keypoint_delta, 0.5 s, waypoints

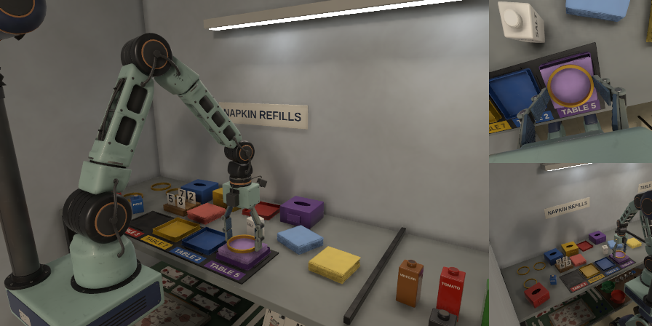R -22 505 944, 0 100 -1, 80 -1 -59, 99. Base. Camera 562, -1 27 96, 100 3 0

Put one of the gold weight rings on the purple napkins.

R499503499491500508509500494 B500500500
